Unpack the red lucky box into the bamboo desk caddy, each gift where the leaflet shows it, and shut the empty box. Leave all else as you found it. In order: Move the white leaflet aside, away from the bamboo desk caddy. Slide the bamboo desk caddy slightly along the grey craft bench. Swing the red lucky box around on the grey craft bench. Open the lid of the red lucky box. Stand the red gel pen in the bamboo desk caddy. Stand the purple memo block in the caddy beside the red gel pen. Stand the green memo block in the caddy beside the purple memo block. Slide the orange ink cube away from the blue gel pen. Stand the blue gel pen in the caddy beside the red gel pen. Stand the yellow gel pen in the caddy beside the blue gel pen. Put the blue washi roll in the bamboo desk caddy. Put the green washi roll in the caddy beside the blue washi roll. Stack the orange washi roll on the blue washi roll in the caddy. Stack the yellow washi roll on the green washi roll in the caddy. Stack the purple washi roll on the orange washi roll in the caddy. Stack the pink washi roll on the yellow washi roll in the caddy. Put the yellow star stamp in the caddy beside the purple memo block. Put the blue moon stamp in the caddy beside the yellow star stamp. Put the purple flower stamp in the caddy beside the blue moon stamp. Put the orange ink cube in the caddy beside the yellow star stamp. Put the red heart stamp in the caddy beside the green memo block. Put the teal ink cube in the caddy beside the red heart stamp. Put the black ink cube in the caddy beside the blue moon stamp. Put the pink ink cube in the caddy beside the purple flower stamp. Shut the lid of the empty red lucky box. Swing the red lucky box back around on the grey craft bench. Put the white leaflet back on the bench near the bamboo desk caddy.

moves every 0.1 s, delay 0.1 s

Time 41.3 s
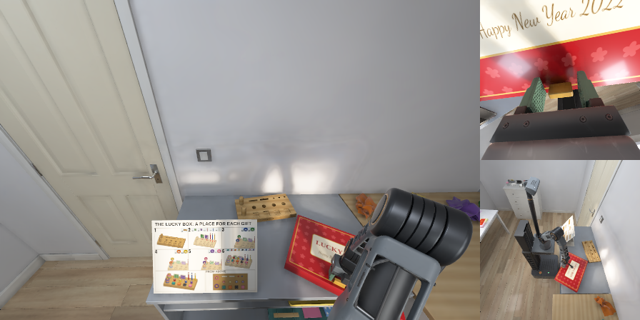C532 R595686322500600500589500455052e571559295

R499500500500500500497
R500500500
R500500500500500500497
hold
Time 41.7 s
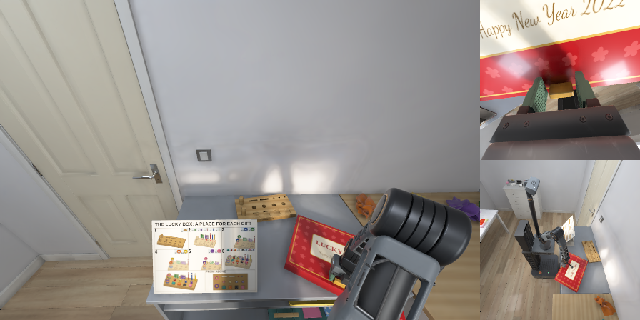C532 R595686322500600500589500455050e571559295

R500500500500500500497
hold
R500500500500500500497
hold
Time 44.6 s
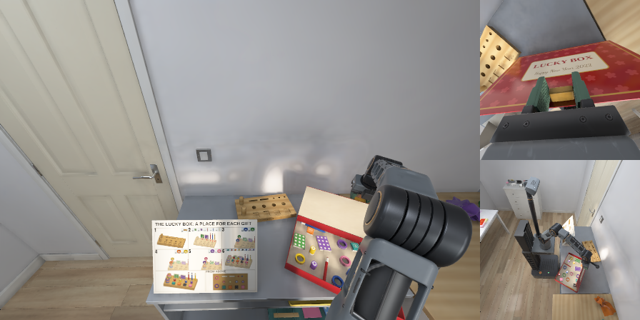C532 R622622374514595527589500455040e566556294

R518499534505500498500
R514501528504500498500
R511502522503500498500
R509503517
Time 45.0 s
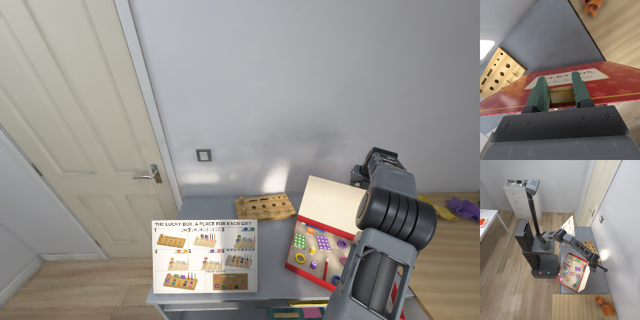C532 R629621389516593532589501455040e572566304

R507503513502500499500
R504502507
R501502502
hold
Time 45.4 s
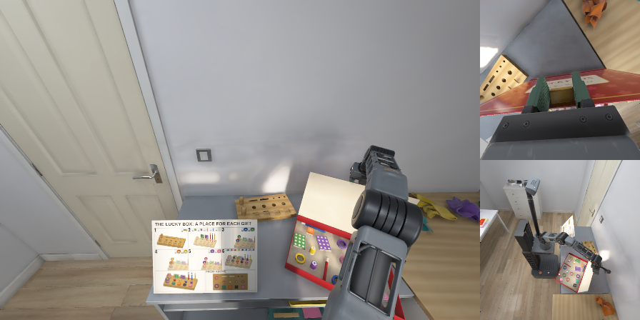C532 R632621395517592534589500455040e575572308

hold
R500502500501500500516
hold
R500502500500500500500
hold
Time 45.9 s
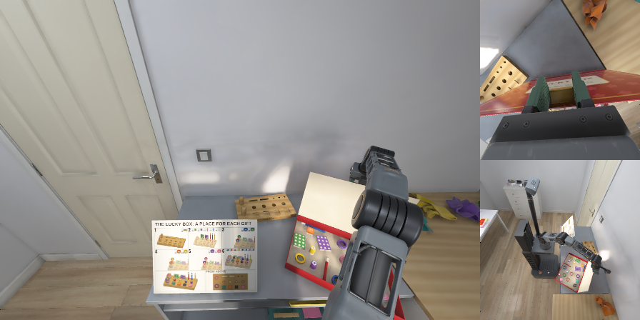C532 R632621395517592535589500455040e575572308

hold
hold
R502498504502500499500
R506497511504500498500
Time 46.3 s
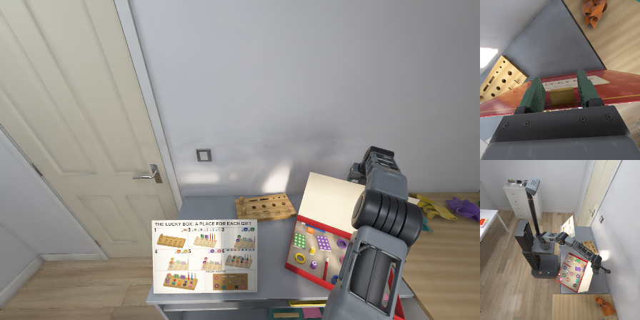C532 R632622395517592535589500455056e575572308

R508497515506500497500
R509498516507500496500
R508498517508500496500
R508499517508500496500
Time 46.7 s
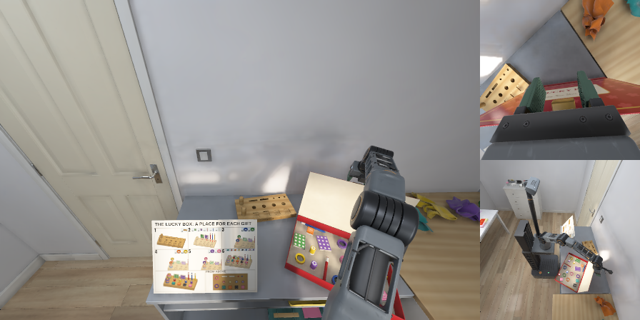C532 R635621400521588542589500455056e576575310

R508500516508500496500
R507500514507500496500
R505500510505500497500
R503500505
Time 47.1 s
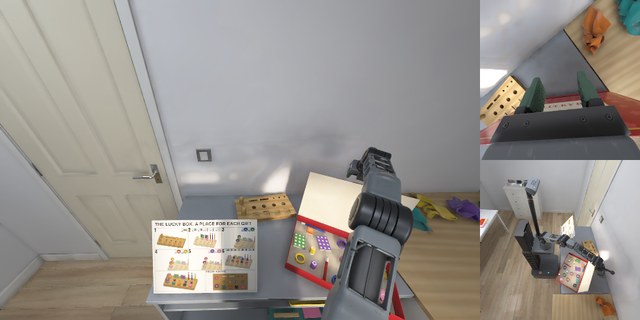C532 R638621408526581552589500455056e577579312

R501500501
hold
hold
R496489497
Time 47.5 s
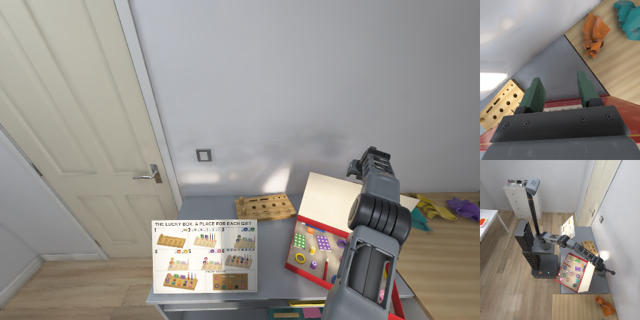C532 R639621409527580553589500455056e577579312

R491477493
R480466489500502502500
R469463486499503504500
R458470483497505507500
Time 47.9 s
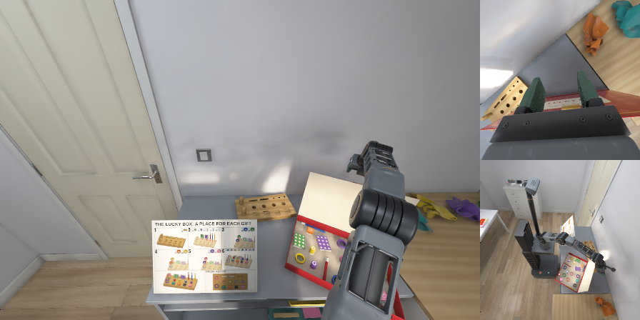C532 R633610405526581553588502453056e574573309

R450482480494508510500
R446500478489511514500
R445515476485514516500
R448527476483516516500
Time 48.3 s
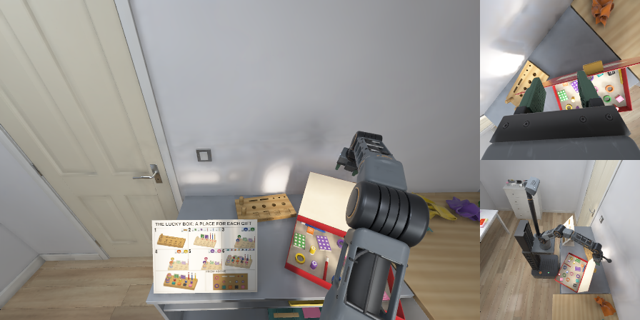C532 R612605396519590540580509441056e564560302

R451533478482517515500
R456537482481516513500
R463537487482514511500
R473531492486511508500
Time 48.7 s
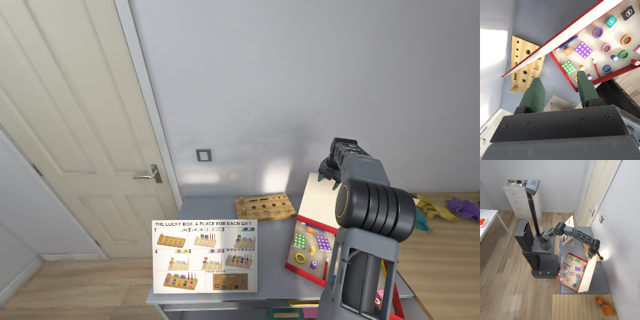C532 R590621387505599509560504420056e557560304

R483523496490507505500
R491512498495503503500
hold
hold
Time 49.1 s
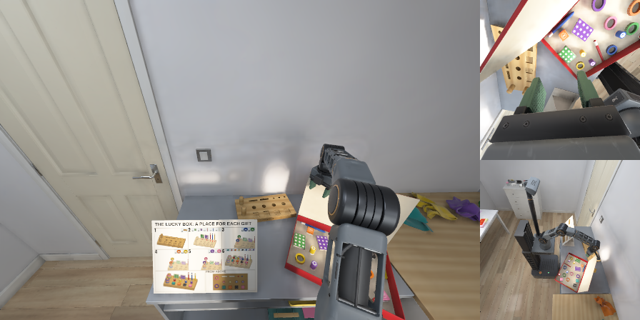C532 R585627386500600500555500416056e557562307

hold
R502510493497498502500
R504520484493496504497
R507531474490494507500
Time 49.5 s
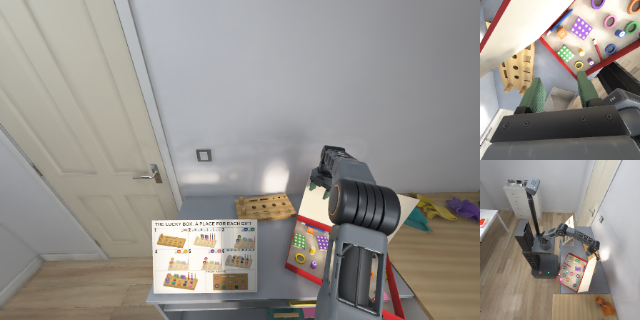C532 R586631383497600495557498418056e558563307

R508538466488492510500
R507543460486491512500
R507544458486491512500
R507545459487490512497
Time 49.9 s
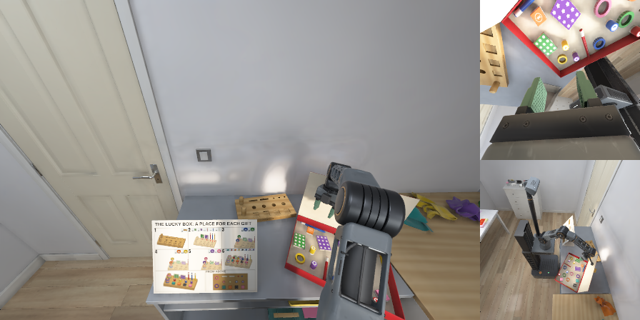C532 R589646369485596478567493426053e562565308

R508545459487489513500
R508545459487489513497
R508545460488489513500
R506544464489490512497
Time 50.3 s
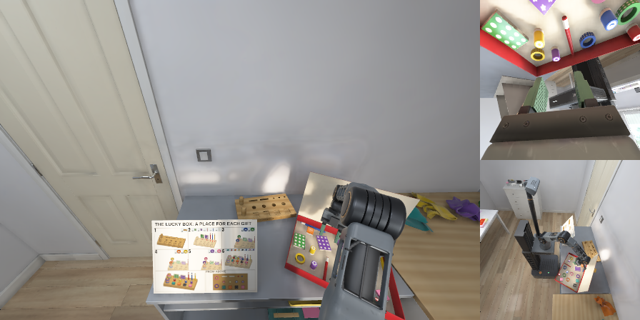C532 R593668349471584455580496441047e572575313

R504540471491491510500
R502533482495494507497
R501524491498497503500
R501512497499499501497
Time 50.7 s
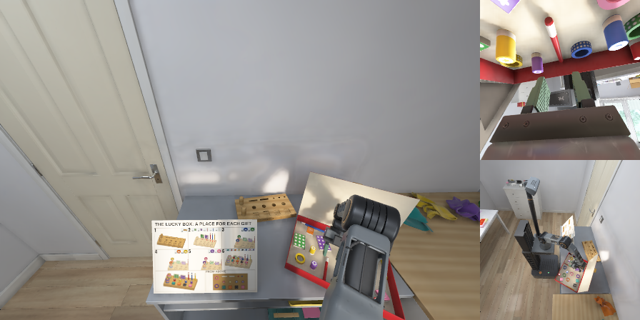C532 R594682340467577445586500448041e577584316

R500504499500500500500
R500500500500500500497
hold
R500500501500500500497
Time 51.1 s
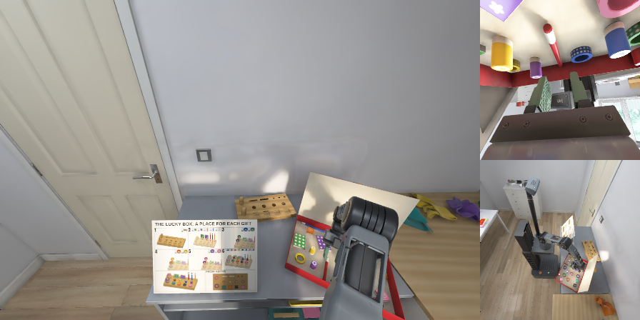C532 R594684340467576444586500449035e578586317

hold
R500500500500500500497
hold
R500500500500500500497
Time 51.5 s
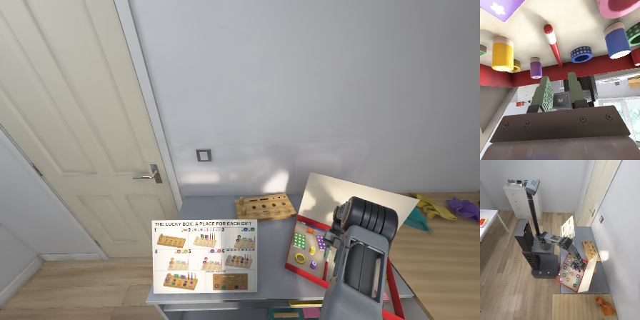C532 R594684340467576444586500449029e578586317

hold
R500499500500500500496
hold
R500503500
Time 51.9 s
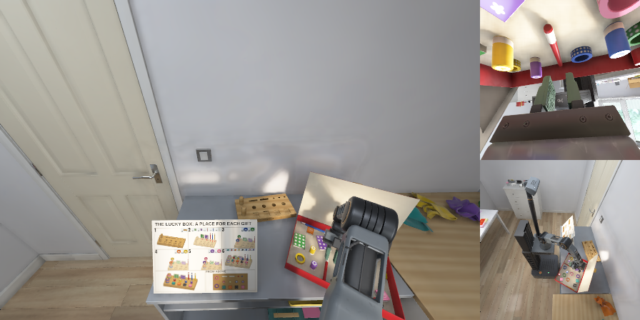C532 R594683340467576444586500449022e578586317

R500511502
R500519503501500500500
R500524502
R500525501
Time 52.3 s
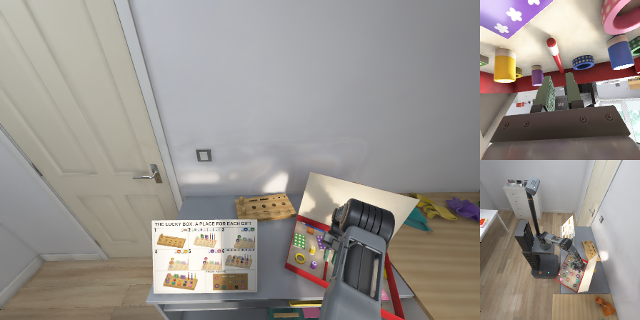C532 R594689341467576445586501449022e578589318

R500520500
R500513500
hold
hold
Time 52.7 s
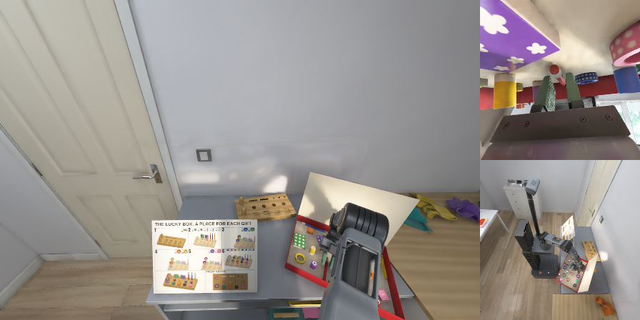C532 R594697341467576445586501449022e580595320

R500500500500500500495
hold
hold
hold
R500500500500500500495
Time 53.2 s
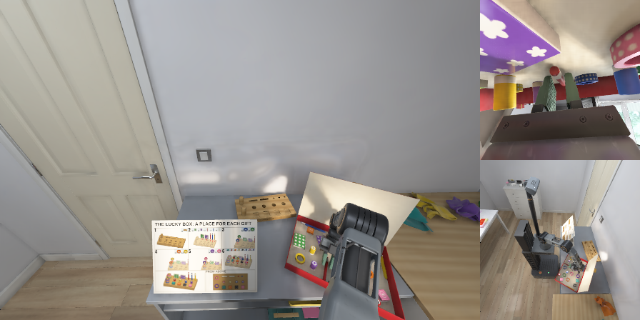C532 R594697341467576445586501449017e580596320

hold
R500500500500500500497
hold
R500500500500500500497
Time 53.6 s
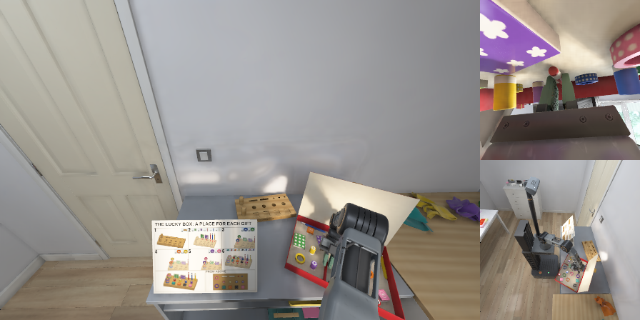C532 R594697341467576445586501449011e580596320

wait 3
R500490500
R500478500
R500467500
R500462502500500499500
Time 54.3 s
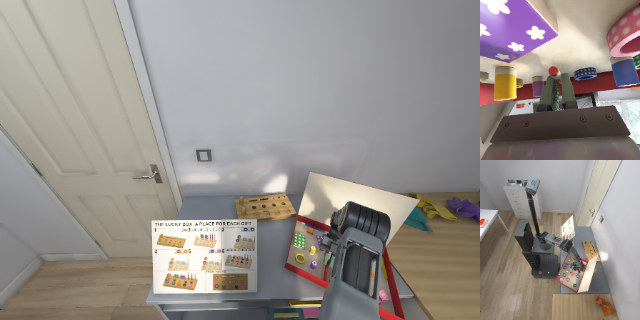C532 R594691341467577445586501449010e578590318

R497465511503500495500
R492471522505499490500
R487477536509498484500
R483480547513499480500
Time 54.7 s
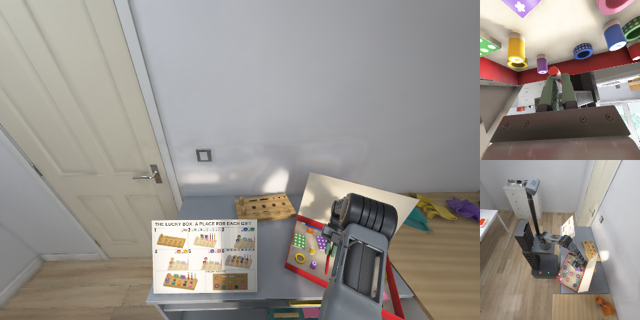C532 R592678345473581448586496449010e574581316

R480482553516499480500
R478484555518499481500
R476486555520500483500
R474486555521500485500
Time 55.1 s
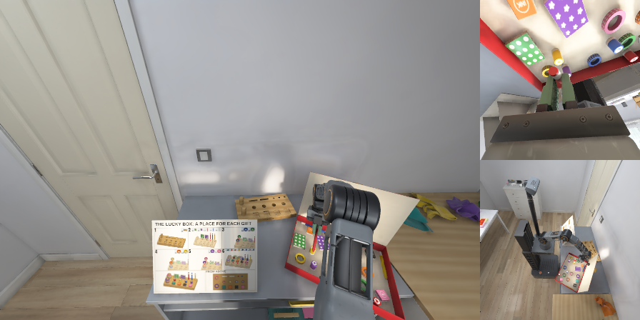C532 R583669370503596471583482448010e558573318

R474487555522499486500
R474489556522499487500
R474492557522498488500
R474494557523498489500
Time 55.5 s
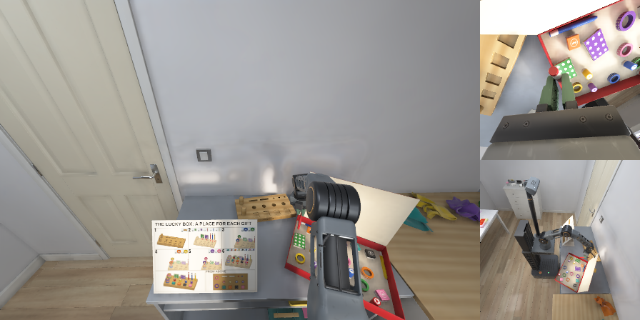C532 R571664394523597502580483442010e548574320

R474497558523497490500
R475499558523497491500
R475501558524497490500
R476502556525497490500
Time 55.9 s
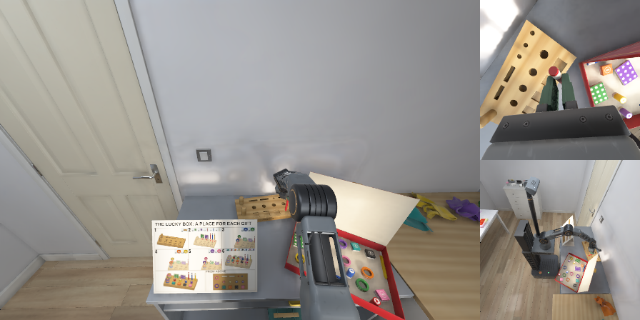C532 R562663415534589531580489441010e542579325

R477506550523497491500
R481511540519498493500
R488516525513499495500
R495517512507499497500
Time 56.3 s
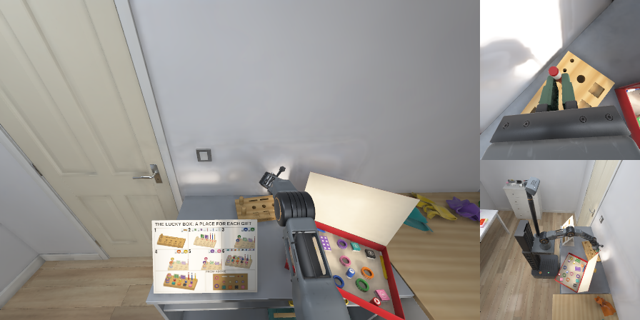C532 R552665436543569558581498442010e535593331

R500512504
R501505501
hold
hold
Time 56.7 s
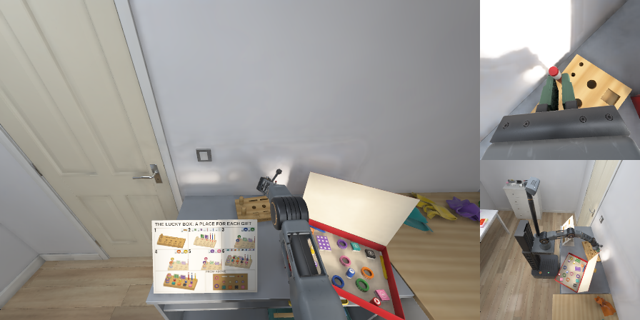C532 R550670440544565562582500442010e534599333

hold
hold
R502501500
hold
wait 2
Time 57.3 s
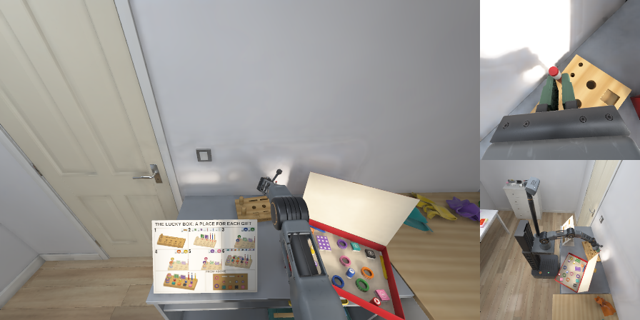C532 R551670440544565562582500442010e534599333

R499504498501500500500
R498508497501500501500
R498510498
R500510500
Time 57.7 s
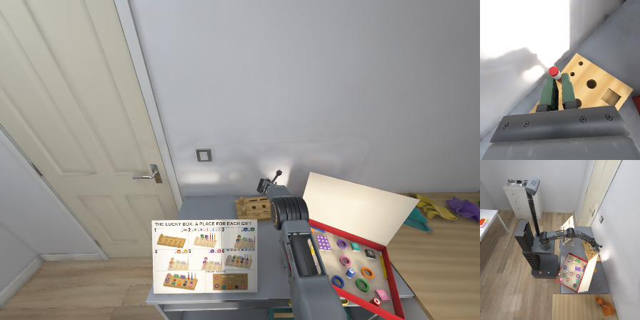C532 R550672439544564563582501442010e534599333

R500512500
R500514500
R500514500
R500511500
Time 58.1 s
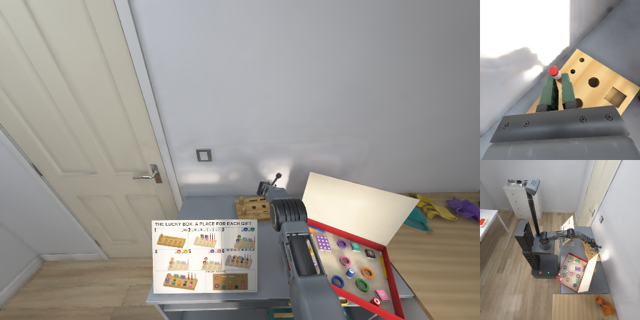C532 R550677439544564563582501442010e534602334

R500505500
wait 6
R500500500500500500507
hold
hold
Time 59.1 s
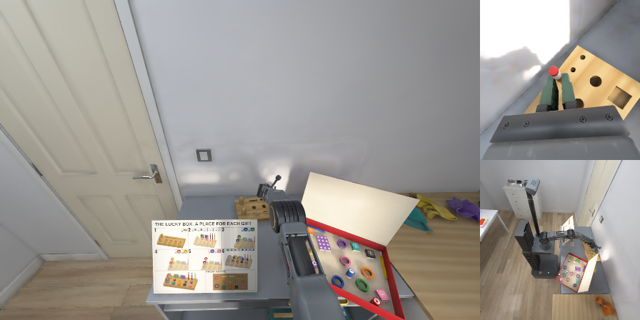C532 R550680439544564563582501442010e534604335

hold
hold
hold
hold
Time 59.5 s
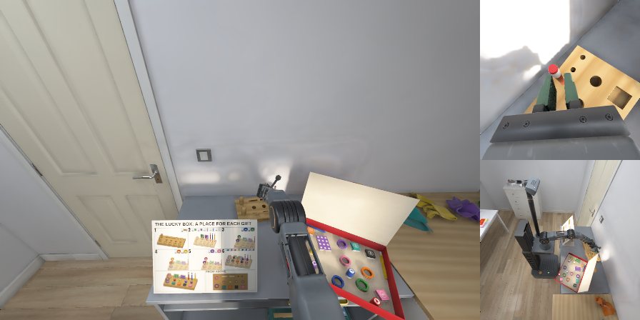C532 R550680439544564563582501442017e534604335

hold
hold
hold
hold
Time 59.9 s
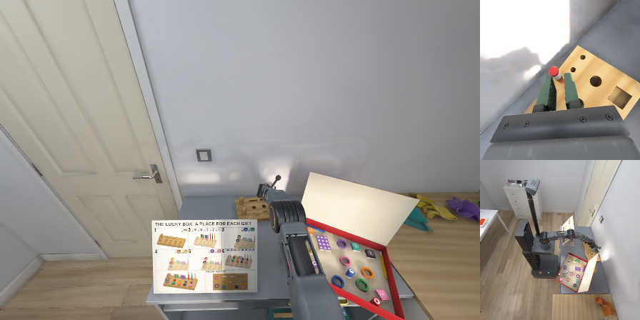C532 R550680439544564563582501442017e534604335

hold
hold
hold
R496492495
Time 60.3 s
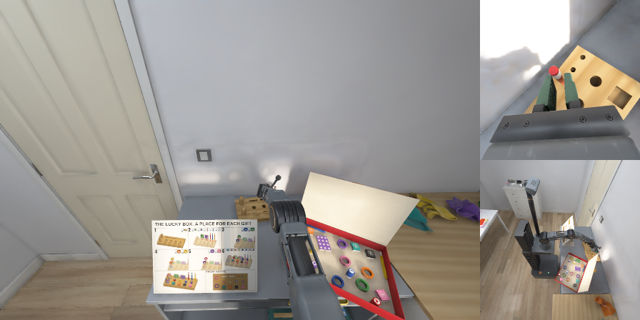C532 R550680439544564563582501442017e534604335

R494485488499501501500
R497482480498505507500
R502485473496509513500
R507488469495513518500
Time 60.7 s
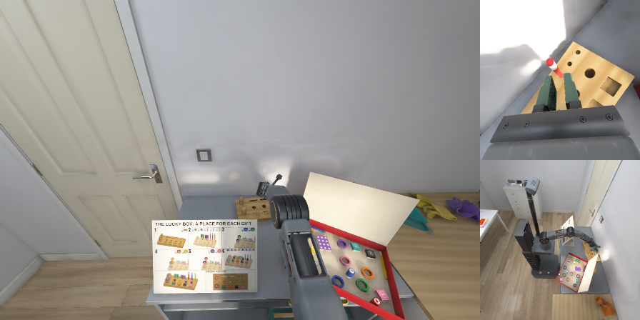C532 R549674433542568559579505438017e533596332

R509492467495516522540
R510495468495517523540
R510496470495517524540
R509495472497517524540
